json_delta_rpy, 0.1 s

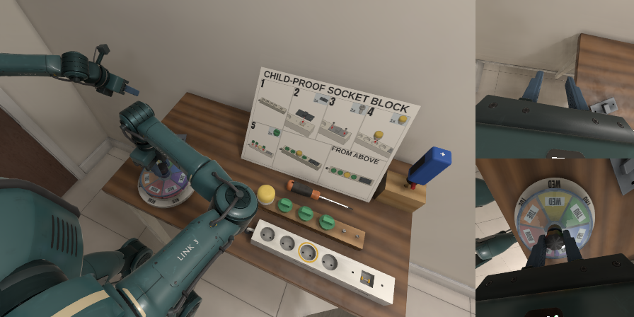R 379 61 79, 0 -1 -100, 98 20 0, 31. L 523 363 125, 58 9 -81, 15 -99 0, 42. Base. Camera 202 -364 692, 45 35 -82, 60 -80 -1

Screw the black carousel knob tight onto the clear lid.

{"right": {"rotation": {"roll": -0.1, "pitch": 0.0, "yaw": -11.8}, "grip": 0.19}}
